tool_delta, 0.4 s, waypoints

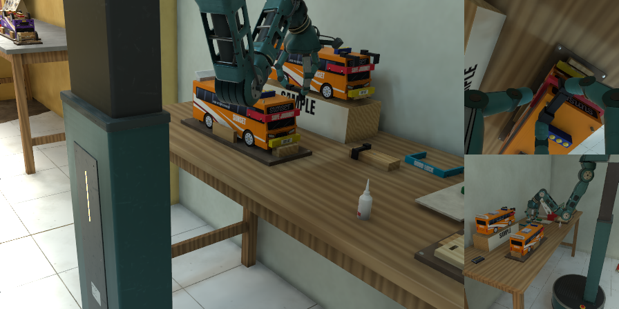R 193 292 1309, 5 99 12, -79 11 -60, 52, tips 0 -21 147, 36 20 152, -35 20 152. Base. Camera 481, 1 36 93, 100 -3 0

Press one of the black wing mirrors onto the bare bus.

R500502509499499500485t500501500i474485490m526485490 B500500500
